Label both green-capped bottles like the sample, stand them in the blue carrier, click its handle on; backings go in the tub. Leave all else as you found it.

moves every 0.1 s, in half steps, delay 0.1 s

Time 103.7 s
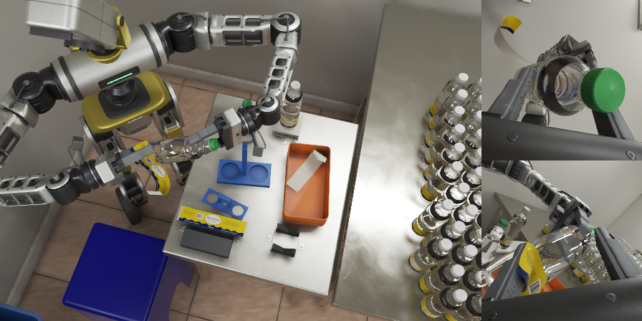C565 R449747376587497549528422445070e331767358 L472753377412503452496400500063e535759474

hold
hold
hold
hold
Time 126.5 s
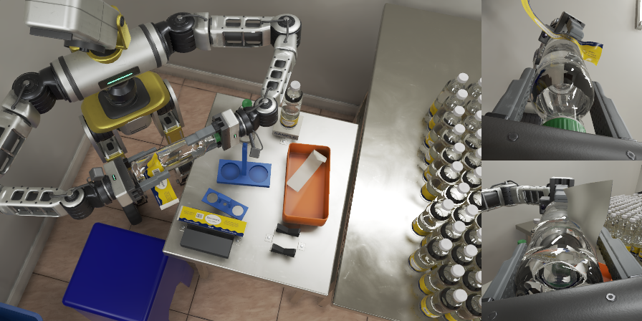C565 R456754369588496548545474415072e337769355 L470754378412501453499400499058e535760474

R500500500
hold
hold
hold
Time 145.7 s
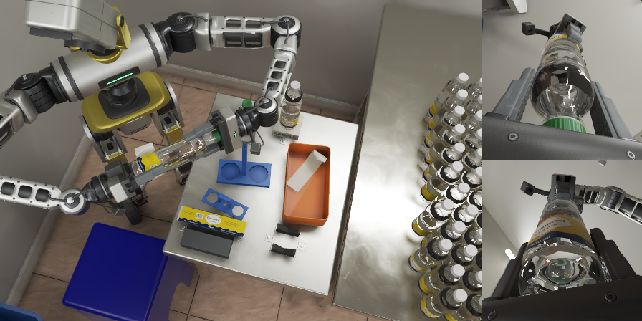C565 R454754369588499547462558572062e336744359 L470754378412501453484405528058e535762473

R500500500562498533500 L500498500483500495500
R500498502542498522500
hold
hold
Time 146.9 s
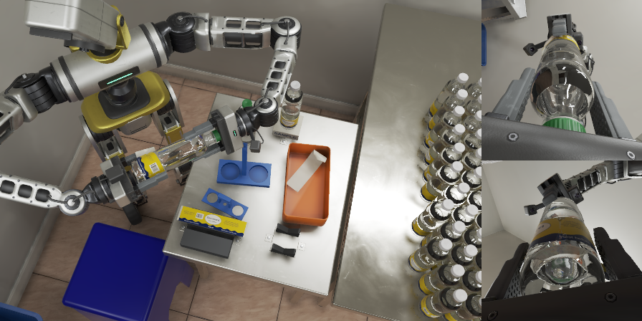C565 R454754369588499547453504588068e337739360 L470754378412501453478410538058e535762473

L498498500
hold
R500500500500500500486
hold
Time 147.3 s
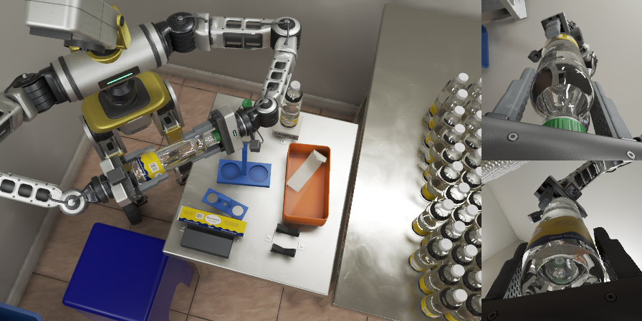C565 R454754369588499547453490588068e338737361 L470754378411501454477411540058e535763473

hold
hold
R500500500509500507507 L500496500496500501500
R500500500542498522500e502494502 L500496500490500498500
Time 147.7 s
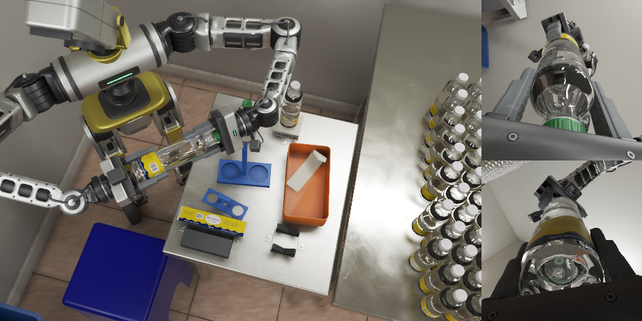C565 R454754369588499547453487588069e338737361 L470754378411501454477412541058e535763473

R500500502562498533500e502498500 L500498502485500496500
R500500500542500522500
R498498500 L500496500496500501500
R498500500502500502500
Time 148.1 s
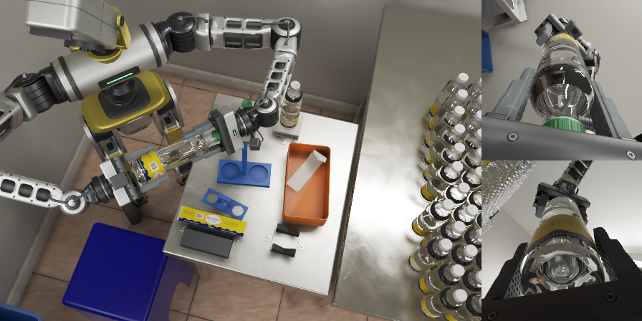C565 R454754369588499547458456579068e338737361 L470754378411501454475415546058e535763473

R500500500500500500486
hold
R500498502 L498498502
hold
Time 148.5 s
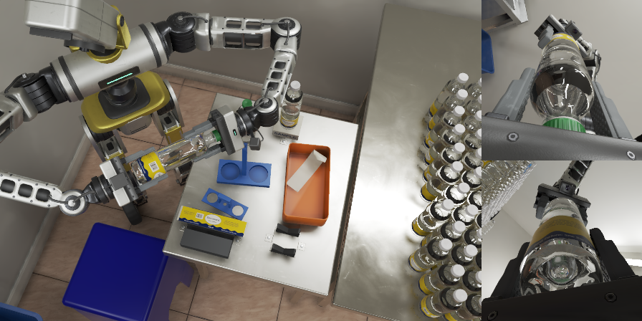C565 R454754369588499547458455579060e338737361 L470754378412502453474415546058e535763473

R500498502511500504508 L498498500496500503500
R500500500542498522500e502500500 L498498500491502497500
R500500500562498533500e500502500 L500496500487502496500
R500500500542500522500 L500496500490500498500
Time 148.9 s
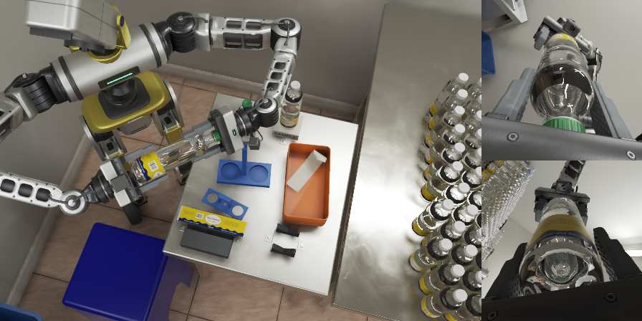C565 R454754369588499547465431564068e338737361 L470754378411502454473418550058e535764473

hold
hold
R498500500500500500486
hold
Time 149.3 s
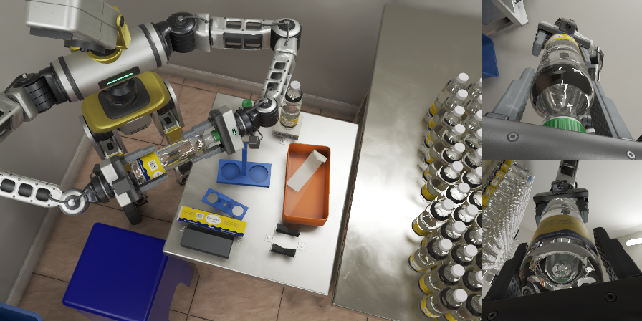C565 R454754369588499547468426559060e338737361 L470754378411502454472419551058e535764473

hold
hold
R500498500509500505508 L500496500496500503500
R500498500542498522500e502498500 L500496500490500500500
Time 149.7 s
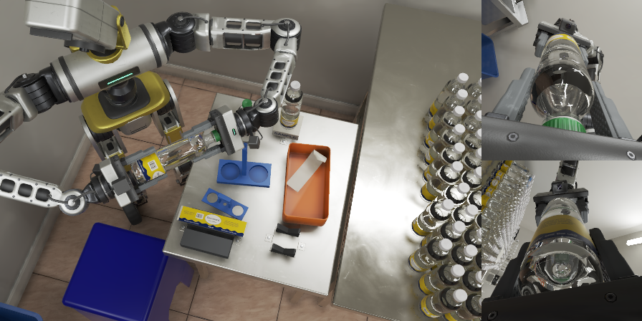C565 R454754369588499547469425558067e338737361 L470754378411501454472419551058e535764473

R500500502562498533500 L500498502485500494500
R500500502542500522500
R500500502515500508500
hold
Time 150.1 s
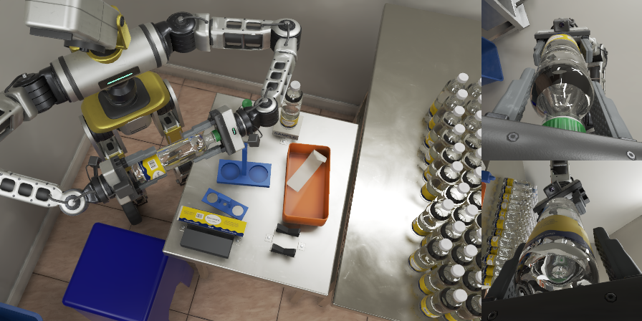C565 R454754369588499547482407532068e338736361 L470754378411502454469423556058e535764473

R500500498500500500486
R500500500 L500496500
hold
hold
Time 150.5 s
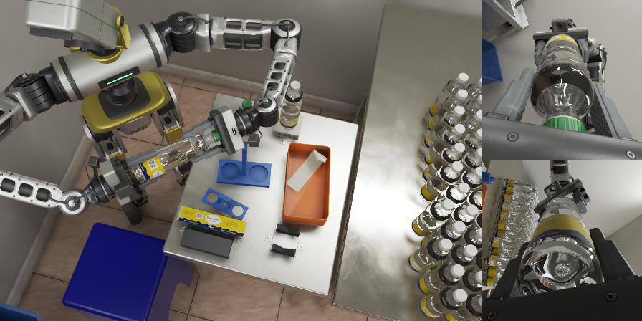C565 R454754369588499547482407532061e338736361 L470754378411501454469423556058e535764473

R498498500500500500520
hold
L500498500498500502500
hold
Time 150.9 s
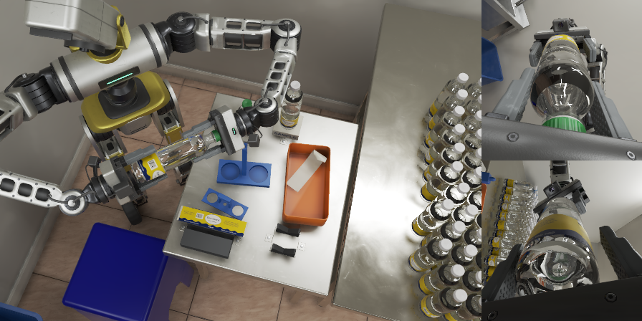C565 R454754369588499547482407532081e338735361 L470754378411502454469423556058e535764473

hold
hold
R485500492e484512500
R465502483e466524503 L498496500501500504500
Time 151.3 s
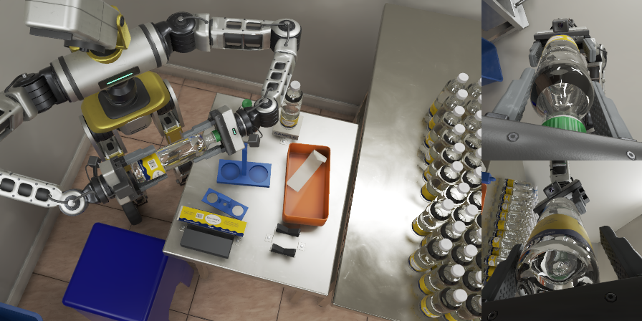C565 R453754369588499547482407532081e337736361 L470754378411501454469423556058e535764473

R443502470e449526512 L498496500511500508500
R430502464498500498500e444528517 L498498500527500516500
R436514467485504494500e448536516 L500498500544500526500
R452534479472508490500e455544513 L500498500555498532500
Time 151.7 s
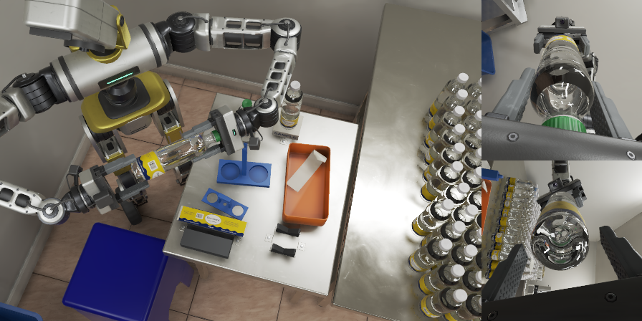C565 R440755362589499546481409536081e326743364 L470754378411501454478411540058e535763473

R479562493451514481500 L502498500560496533500
R501584504431520474500 L507500503557496528500
R511592508423522471500 L517506505543490514500
R511590508421522472500 L526510508528484498500
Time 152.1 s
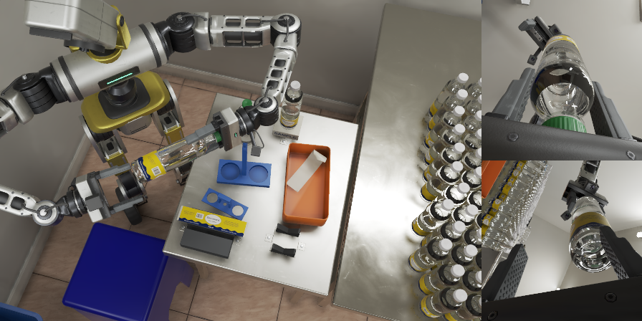C565 R438769361593501535475433570081e320752365 L471754378412504452494400503058e535760474

R510586511419522476500 L530514512520484485500
R508584511418520480500 L534516513517484479500
R507578509421518486500 L534516513515482479500
R507572507426516491500 L532514513513482482500
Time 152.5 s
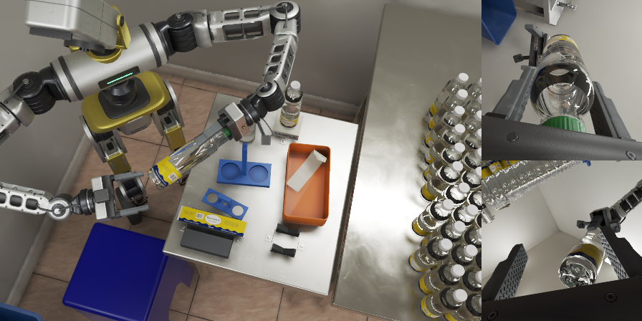C565 R441789363598501518482495598081e318770366 L479759381423526442479404483058e534754483

R507568507428516493500 L530514514513484482500
R505564507432516492500 L530512512514486484500e495482521
R505560507436514494500 L528512512514488486500
R505566507433514496500 L530512514514486486500
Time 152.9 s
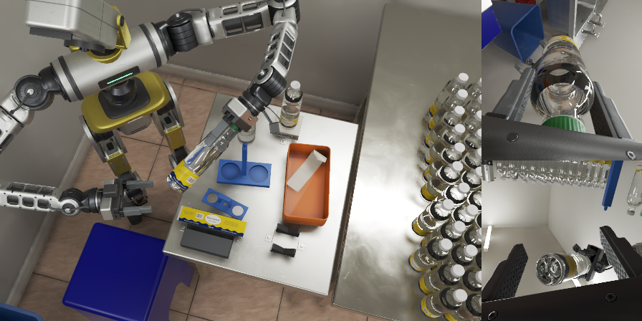C565 R442803365600502506494544589081e317786370 L485762383435544438469410469058e533751488

R507576509425514501460 L535516515518482483500
R507586509421516510460 L539516516520480483500
R507590509424516520467 L539516518522482483500
R505594509427516525500 L541516518522482483500
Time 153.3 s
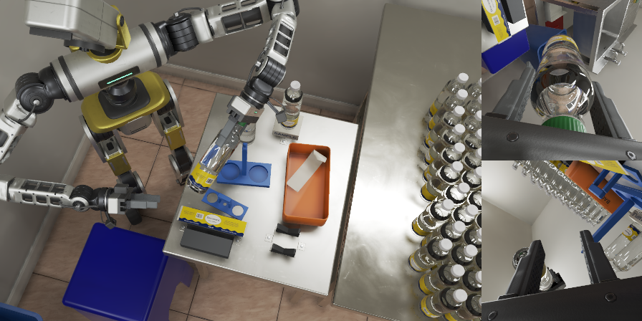C565 R444818366600506495498582558040e318801378 L493766386449560438463420453058e532749490

R505592509427514525500 L541516518524480482500
R505580509437512524500 L540516520524480484500
R505560507452510517500 L538516521524482486500
R503536504469506511500 L538516521524482486500e493476495
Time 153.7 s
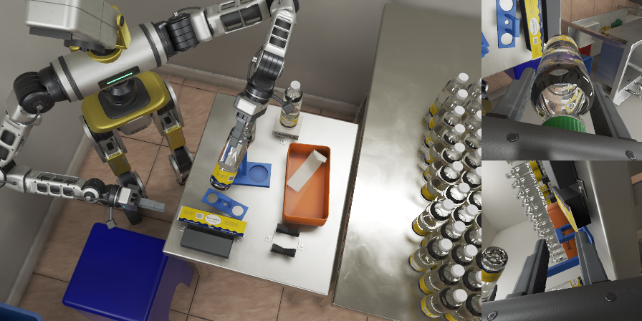C565 R445838368596517478485598509030e322818394 L503771391469579447461438431058e532745489

R500514502 L540516520526480486500
L535522519526480486500
L531538516526482488500
L526550512527482490500
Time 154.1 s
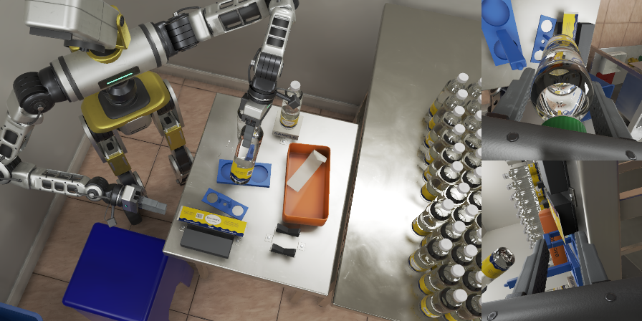C565 R445839368595518476483598504030e322820396 L510777395485591461467458415058e530740486

R500500500 L524554513527480490500
L522556513529480492500
L522554513529480494500
L522554513529482494500
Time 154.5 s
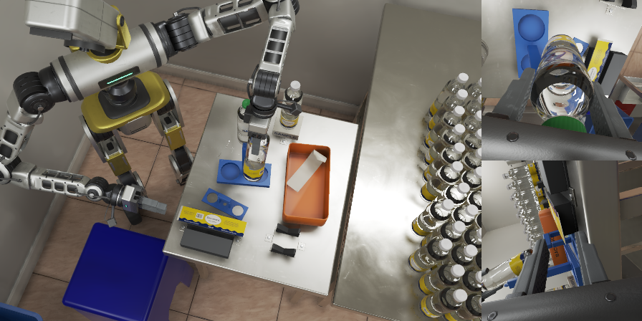C565 R445839368595518476483598504030e322820396 L516790398495598481478480404058e530738479

L520554513529482494500
L512550510524484496500e501506464
L499546508516488498500e504514473
L491534505508494499500
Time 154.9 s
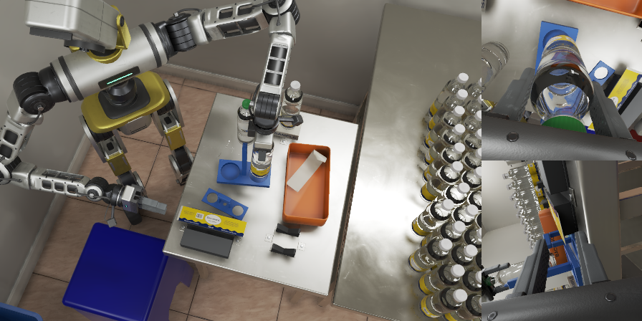C565 R445839368595518476483598504030e322820396 L518801400500600499489499401058e530739472

L488524504
L490512502
hold
hold
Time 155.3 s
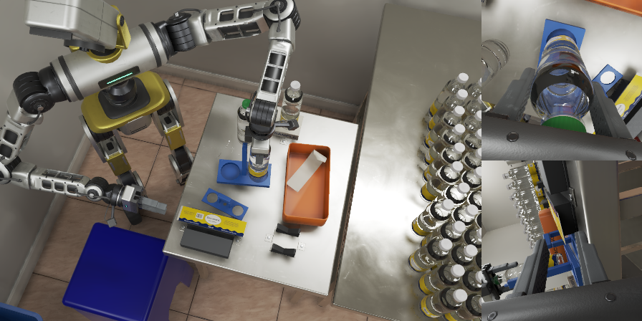C565 R445839368595518476483598504030e322820396 L516805400500600500490500400058e531740471

hold
hold
hold
L500494500
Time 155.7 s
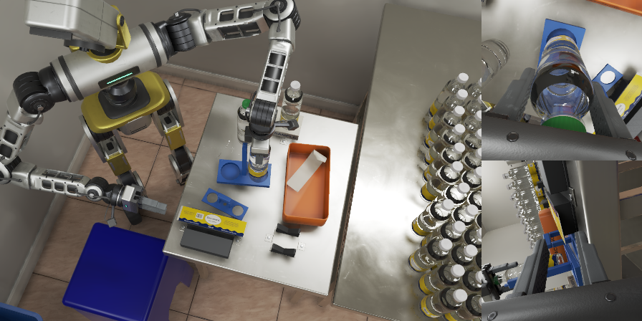C565 R445839368595518476483598504030e322820396 L516805400500600500490500400058e531740471

hold
hold
hold
L500502500
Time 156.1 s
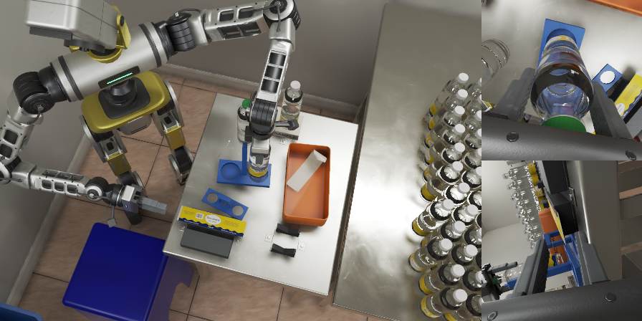C565 R445839368595518476483598504030e322820396 L517805400500600500490500400058e531740471

L500510500
L500516500
L498518500
L498516500
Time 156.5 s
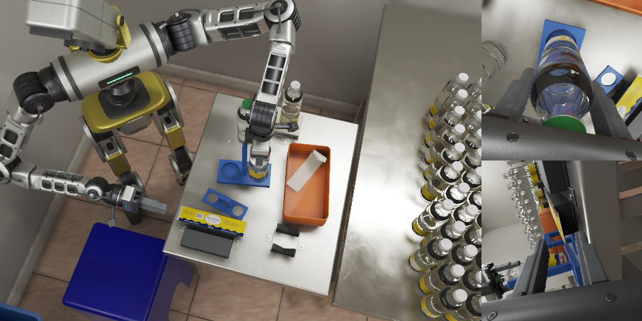C565 R445839368595518476483598504030e322820396 L517808400500600500490500400058e531741470

L500514500
L500510500e504514499
L498508500e504516497
Le504514501
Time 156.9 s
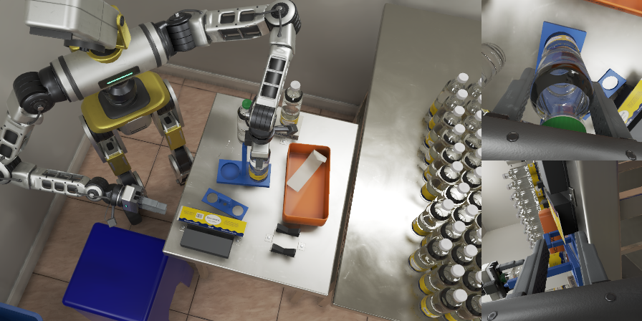C565 R445840368595518476483598504030e322820396 L517811400500600500490500400058e531743470

hold
hold
hold
hold
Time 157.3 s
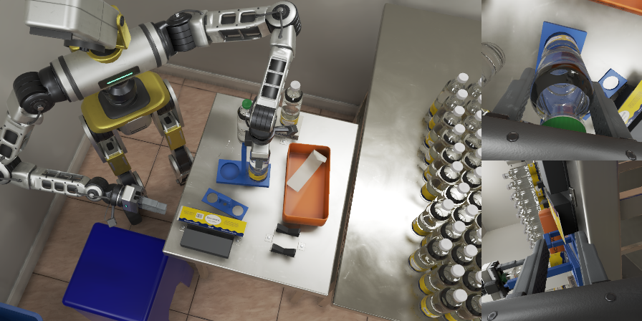C565 R445839368595518476483598504030e322820396 L517812400500600500490500400058e532745470

L498498500
hold
L500500500
hold
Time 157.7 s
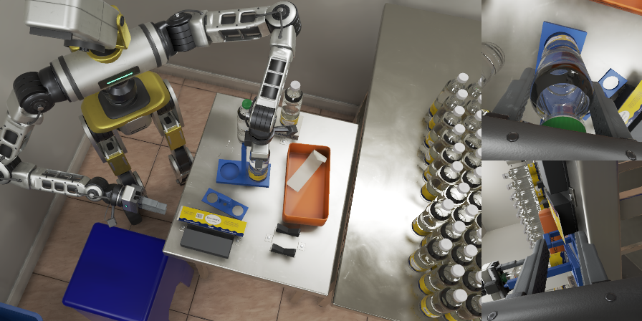C565 R445839368595518476483598504030e322820396 L517812400500600500490500400058e532745470

hold
hold
L500500502
L500504502
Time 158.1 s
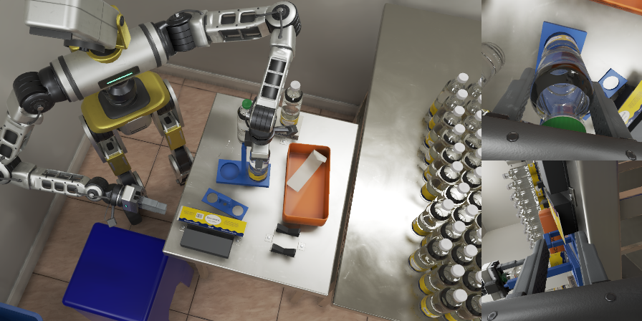C565 R445839368595518476483598504030e322820396 L517812400500600500490500400058e532745470

hold
hold
L500500500
hold
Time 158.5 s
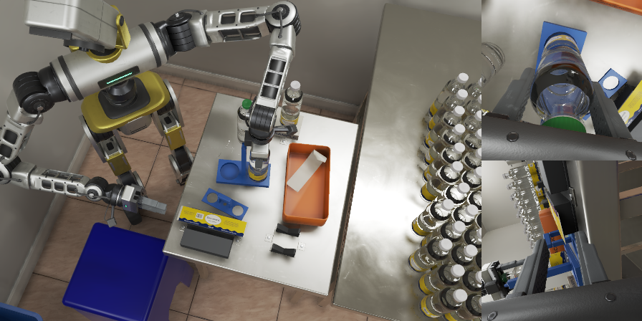C565 R445839368595518476483598504030e322820396 L516812400500600499490500400058e532745470

hold
hold
L500500500500500500516
hold
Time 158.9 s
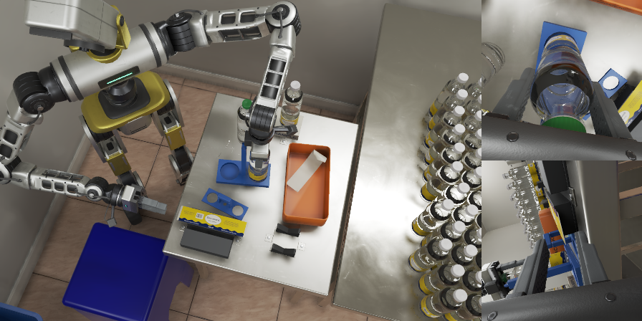C565 R445839368595518476483598504030e322820396 L516812400500600500490500400059e532745470

hold
hold
hold
hold
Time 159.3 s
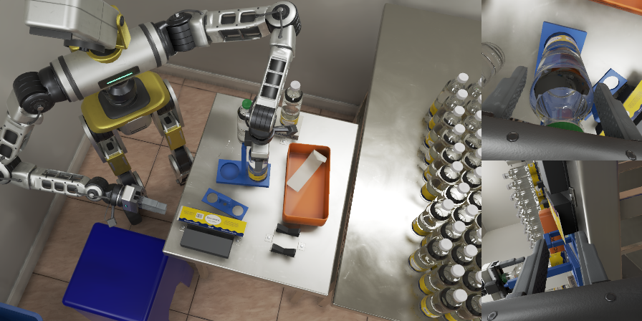C565 R445839368595518476483598504030e322820396 L516812400500600500490500400074e532745470

L500494500
L500476502
L500452500
L500428500
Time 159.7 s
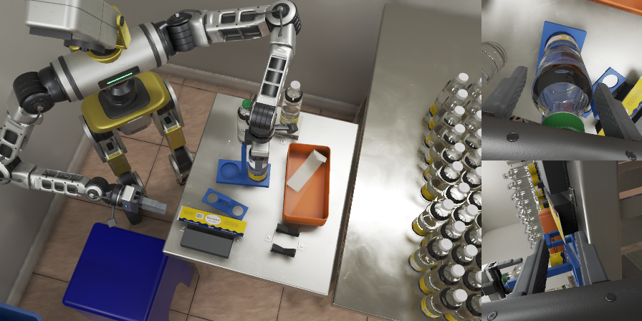C565 R445839368595518476483598504030e322820396 L517807400500600499490499400074e532743471

L500412500
L498406498500504500500
R504500499500500500482 L491410495494514503486
R514502498 L476420489481534509500e495482519
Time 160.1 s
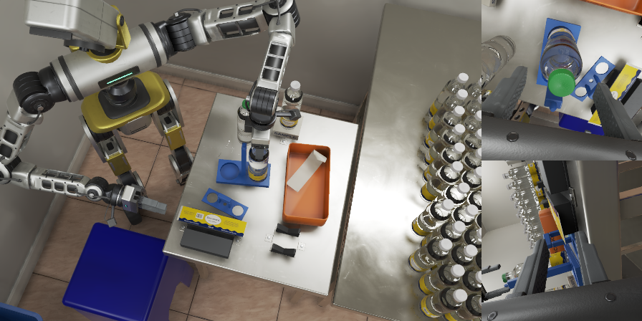C565 R445839368595518476483598504013e323820396 L516787400499600498486498401069e530738472

R524504496 L463430483470552515500
R533506493 L454434479462566516500
R535508493 L450438475458572515500
R529506494 L447444474455572511500
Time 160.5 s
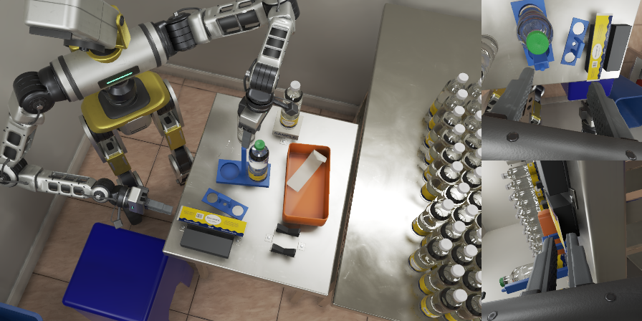C565 R451841367595517476483598504012e327822394 L508774396485596478451474417060e530738476

R521504495 L445450472451570508500
R516502496 L444456466444566503500
R510502497500500500488 L446462464441562499500
L444466464439560495500e505520507
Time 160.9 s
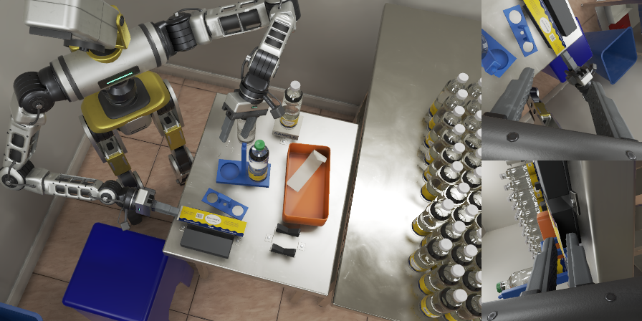C565 R455841366595518476483598504012e332824392 L496764390465583456421449466060e532742479

L444470462436558492500e505520505
L445476456431552488500e506524499
L444484452427546485500
L444488452425542483500
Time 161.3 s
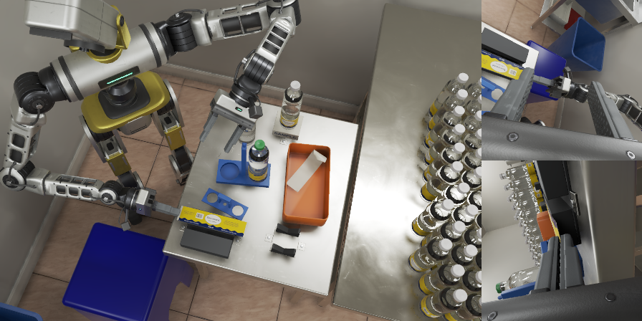C565 R455841366595518476483598504001e332824392 L482757379447556437416457533060e533749479

L444492452424538479500
L444500448422530478500
R500500500 L443508444419522476500
L443512442419518474500
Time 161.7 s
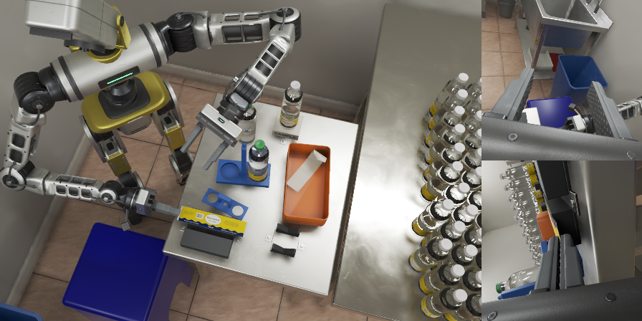C565 R455841366595518476483598504001e332824392 L470757368438526426424501565060e535757473

L447512447423514475500
L457510458438510481500
L474508474460506488500
L488504488481502495500
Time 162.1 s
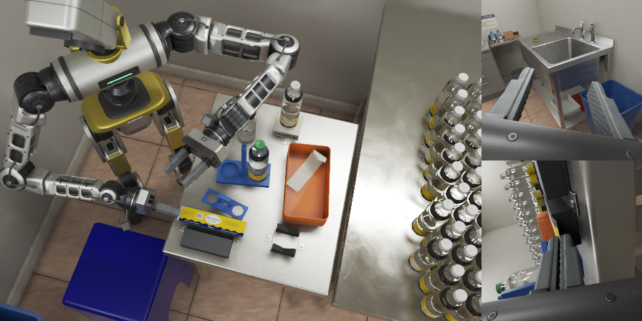C565 R455841366595518476483598504001e332824392 L461759359433501425432540561060e533773461

hold
hold
L500500502500500500500
hold
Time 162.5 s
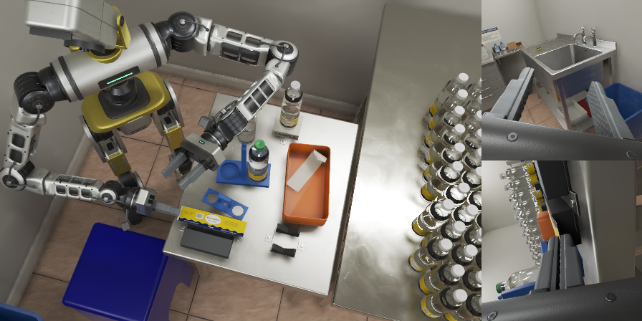C565 R455841366595518476483598504001e332824392 L461760358433500425432542560060e533774461

L500500500e503490504
Le502478502
Le502472502
Le502472502
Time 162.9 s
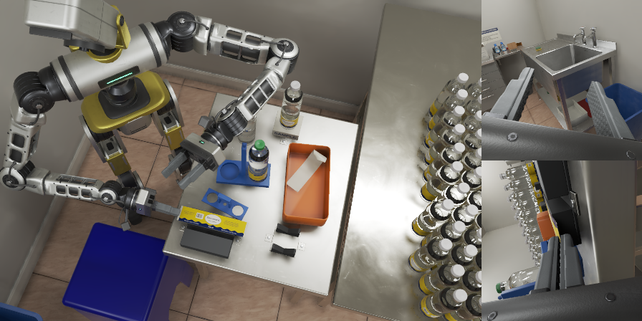C565 R455841366595518476483598504001e332824392 L461759358433500426432542560060e533770461

Le502472502
Le502476502
Le502480500
Le502484500
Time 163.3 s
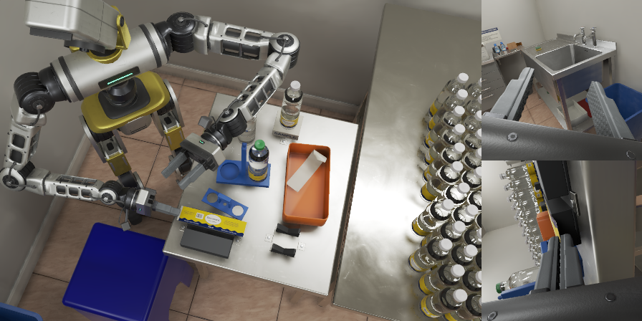C565 R455841366595518476483598504001e332824392 L461759358433500425432542560060e533765462

Re501498504 Le500484500
hold
hold
hold
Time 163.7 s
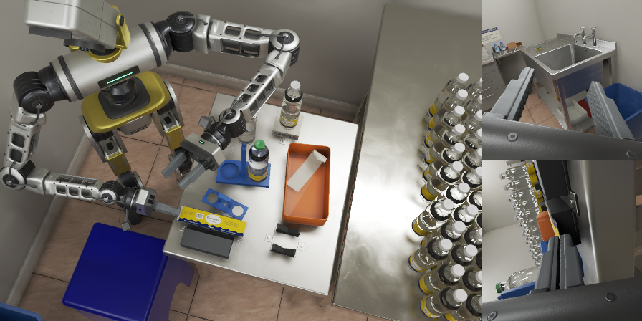C565 R455842366595518476483598504001e332824392 L461760358433500426432542560060e533763462

L500500500
R500496500
R498488500501500504500
R496476501501500508500
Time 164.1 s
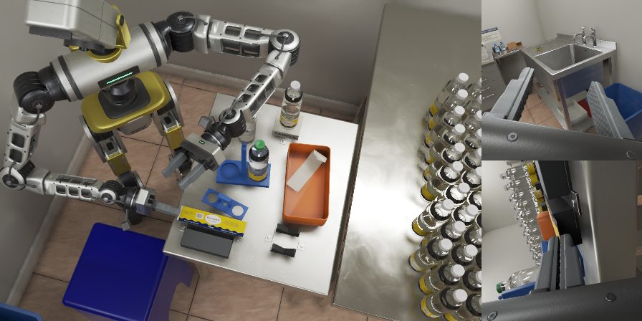C565 R455840366595519476482598505001e332823391 L461760358433500425432542560060e533763462

R494460501504502512500
R493444497504504516500
R493426491507506519500
R494414487508510523500
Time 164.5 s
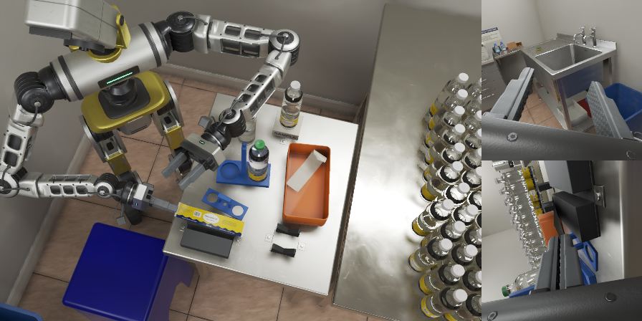C565 R454831366593528474473596507001e331818384 L461760358433500425432542560060e533763462

R496408486508512527500
R496406486510512527500
R496406484510512525500
R493410483508512523500
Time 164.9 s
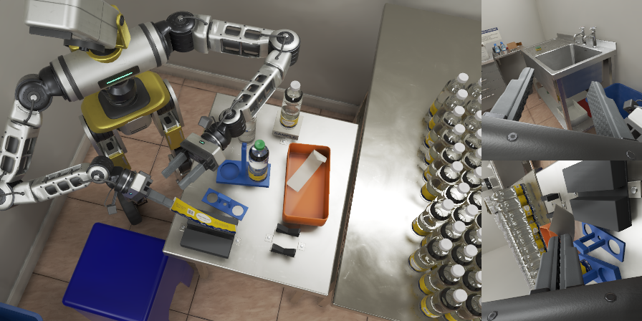C565 R453811363583546469457589517001e337806369 L461760358433500425432542560060e533763462

R491414481507514517500 L497500496
R491416479506516511500 L493500491
R490418475503516508500 L488500486
R490420473503516506500 L485500484
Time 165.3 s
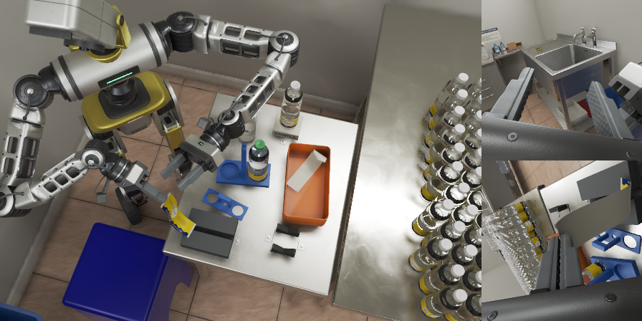C565 R451790358573557462449582526001e350791357 L459760357433500426432542560060e533763460

R488420474503516506500 L485500484
R490420475503516506500 L486500486
R490420475505516505500 L488500488
R490420475503516504500 L493500491
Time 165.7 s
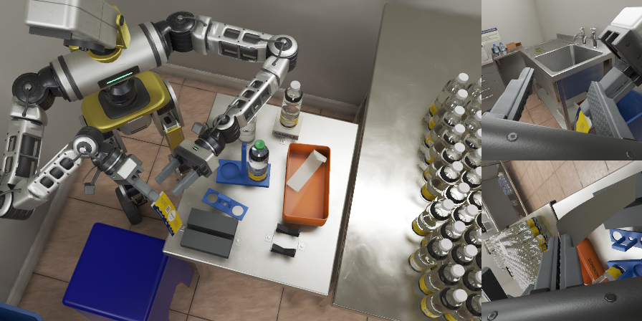C565 R449772352566561456449579535001e358779352 L456760354433500426432542560060e532762455

R488420476503518504500
R488426477503516506500
R493440483503512504500e516442496
R494458487500508502500e500448500
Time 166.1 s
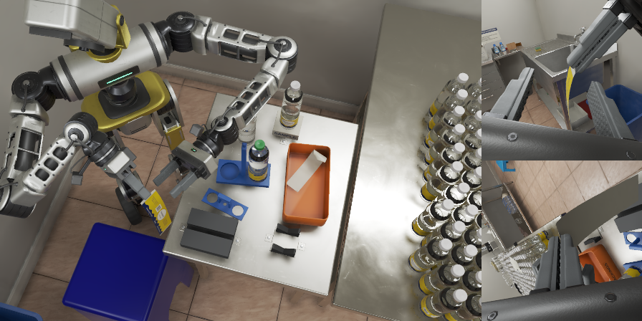C565 R447758348559564451451577541001e363770351 L456759353433500425432542560060e531762455

R497480492e496472501
R500494498500502500500
hold
R500500500
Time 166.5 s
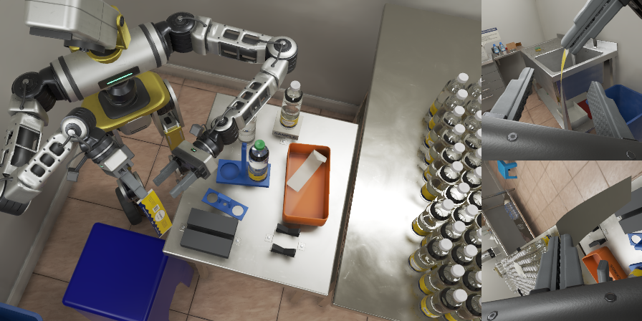C565 R446754347557564449452576543001e363763351 L456760353433500426432542560060e531762455

hold
hold
hold
hold
